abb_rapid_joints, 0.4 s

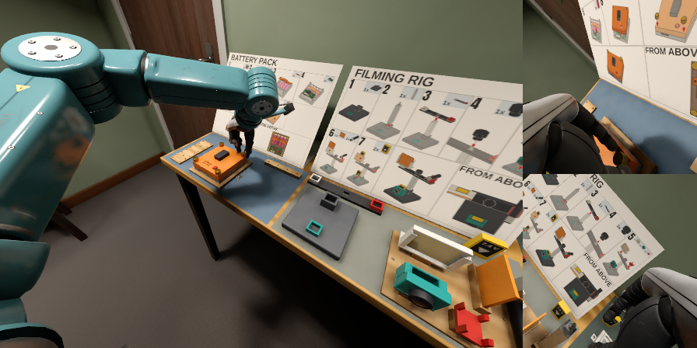R joints 134 75 -67 121 92 -101 46, 478 -332 217, 0 0 -100, 100 0 0, 16, tips 15 25 125, 15 69 126, 6 43 74. L joints 134 34 -113 95 76 -98 119, 632 269 54, 0 0 -100, -44 -90 0, 12, tips 15 -28 124, 15 -66 126, 6 -44 74. Torso joints 97. Base. Head 24 41. Camera 249 34 353, 69 31 -66, 41 -91 0
T_ROB_R: MoveAbsJ [134.3,74.5,-67.3,121.4,92.1,-100.5,46.2], vmax, fine, tool0;
T_ROB_R: g_MoveTo 16.5;
T_ROB_R: Set_thumb [14.9,24.8,124.5];
T_ROB_R: Set_index [15.3,69.2,125.6];
T_ROB_R: Set_middle [6.3,43.3,74.1];
T_ROB_L: MoveAbsJ [134.3,34.5,-113.1,94.7,76.5,-98.3,118.9], vmax, fine, tool0;
T_ROB_L: g_MoveTo 12.0;
T_ROB_L: Set_thumb [15.2,-27.8,124.4];
T_ROB_L: Set_index [14.9,-66.1,125.7];
T_ROB_L: Set_middle [6.3,-43.6,74.0];
Set_torso [97.5];
Set_base [0.0,0.0,0.0];
Set_head [24.1,41.3];

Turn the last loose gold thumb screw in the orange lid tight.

T_ROB_R: g_MoveTo 16.6;
T_ROB_R: Set_thumb [14.9,24.3,124.5];
T_ROB_R: Set_index [15.2,69.1,125.7];
T_ROB_R: Set_middle [6.2,43.6,73.7];
T_ROB_L: MoveAbsJ [134.3,34.5,-113.1,94.7,76.5,-98.3,118.8], vmax, fine, tool0;
T_ROB_L: g_MoveTo 2.7;
T_ROB_L: Set_thumb [15.3,-33.0,124.4];
T_ROB_L: Set_index [16.1,-57.3,125.8];
T_ROB_L: Set_middle [6.2,-43.7,74.2];
